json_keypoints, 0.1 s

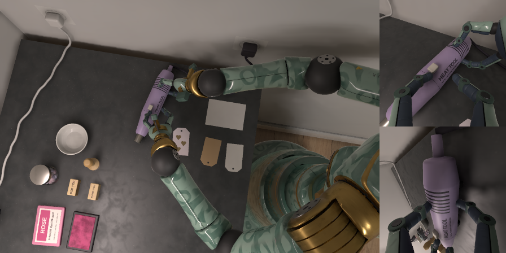R 491 209 37, 51 50 -70, -62 -36 -70, 28, tips 0 -18 94, 0 21 96. L 446 264 55, 76 -31 -57, -38 -92 0, 24, tips 0 18 96, 0 -17 97. Camera 224 310 954, 15 -10 -98, -58 -81 -1
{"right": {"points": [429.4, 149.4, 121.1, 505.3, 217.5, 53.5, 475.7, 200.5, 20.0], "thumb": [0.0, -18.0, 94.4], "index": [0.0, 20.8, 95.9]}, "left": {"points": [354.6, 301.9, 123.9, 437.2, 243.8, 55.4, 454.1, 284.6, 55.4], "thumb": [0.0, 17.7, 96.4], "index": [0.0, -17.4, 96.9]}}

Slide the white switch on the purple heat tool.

{"right": {"points": [429.8, 149.1, 118.9, 501.0, 214.3, 45.8, 480.6, 202.6, 22.8], "thumb": [0.0, 2.0, 87.4], "index": [0.0, -8.2, 82.9]}, "left": {"points": [358.9, 295.5, 124.0, 441.4, 237.4, 55.3, 458.3, 278.3, 55.3], "thumb": [0.0, 17.7, 96.3], "index": [0.0, -17.7, 96.9]}}
